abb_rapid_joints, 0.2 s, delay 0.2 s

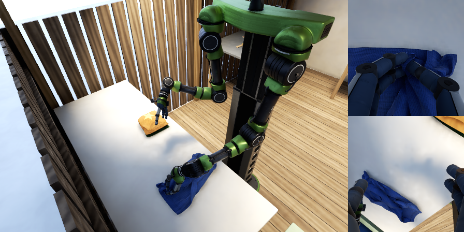R joints 41 -18 128 59 -84 115, 405 -305 202, 34 21 -92, -78 -49 -40, 118, tips 0 -68 145, 12 67 146, -12 67 147. L joints -13 7 76 44 -52 68, 619 55 42, 59 -1 -81, -5 -100 -2, 0, tips 0 8 145, 12 -6 146, -12 -5 147. Torso joints 747. Base. Camera 919 590 1134, -43 -62 -66, -79 61 -5
T_ROB_R: MoveAbsJ [40.7,-18.1,127.6,59.2,-84.2,115.3], vmax, fine, tool0;
T_ROB_R: g_MoveTo 118.4;
T_ROB_R: Set_thumb [0.0,-68.4,145.5];
T_ROB_R: Set_index [11.5,67.5,146.5];
T_ROB_R: Set_middle [-11.5,66.8,146.6];
T_ROB_L: MoveAbsJ [-12.7,7.2,76.1,43.8,-51.6,68.0], vmax, fine, tool0;
T_ROB_L: g_MoveTo 0.0;
T_ROB_L: Set_thumb [0.0,7.5,144.6];
T_ROB_L: Set_index [11.5,-5.8,146.3];
T_ROB_L: Set_middle [-11.5,-5.0,146.7];
Set_torso [747.3];
Set_base [0.0,0.0,0.0];

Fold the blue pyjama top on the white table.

T_ROB_R: g_MoveTo 118.5;
T_ROB_R: Set_thumb [0.0,-67.8,145.3];
T_ROB_R: Set_index [11.5,67.2,146.5];
T_ROB_R: Set_middle [-11.5,66.4,146.4];
T_ROB_L: MoveAbsJ [-12.7,7.2,75.7,43.8,-51.2,67.9], vmax, fine, tool0;
T_ROB_L: g_MoveTo 0.1;
T_ROB_L: Set_thumb [0.0,4.1,140.6];
T_ROB_L: Set_index [11.5,-5.3,143.3];
T_ROB_L: Set_middle [-11.5,-4.5,143.2];
Set_base [-0.1,0.0,0.0];
